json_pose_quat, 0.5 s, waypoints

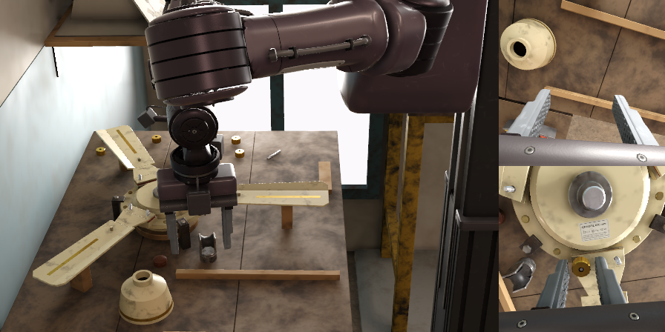R 376 -71 78, 0 -1 -100, -8 -100 1, 28. L 346 169 142, 0 -1 -100, -98 -18 0, 67. Base. Camera 196 1172 861, 6 -86 -50, -100 -5 -3
{"right": {"position": [0.376, -0.071, 0.078], "rotation": [0.003, 0.999, -0.040, 0.000], "gripper": 0.028}, "left": {"position": [0.346, 0.169, 0.142], "rotation": [0.001, 0.768, -0.641, 0.004], "gripper": 0.067}, "base": [0.000, 0.000, 0.000]}

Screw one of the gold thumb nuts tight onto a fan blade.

{"right": {"rotation": [0.002, 0.890, 0.455, -0.001]}, "left": {"position": [0.346, 0.170, 0.142]}}
